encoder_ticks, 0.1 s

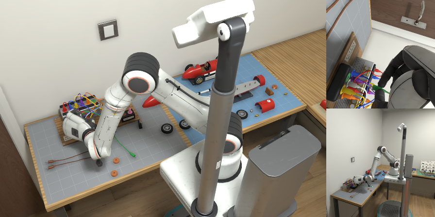R joints -51 42 118 76 -73 -71, 604 319 120, 75 -55 -37, 60 80 4, 0, tips 25 51 155, 26 78 157, 10 63 93, -15 59 83, -31 58 76. Torso joints 579. Base. Camera -463 567 1269, 58 -36 -73, -54 -84 -1
1462,2528,3389,2912,1212,1240,0,25,51,155,26,78,157,10,63,93,-15,59,83,-31,58,76,579,0,0,2048

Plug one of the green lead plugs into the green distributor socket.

1452,2576,3375,2920,1193,1264,0,25,55,153,27,74,155,9,63,93,-15,60,83,-30,58,76,579,0,0,2048
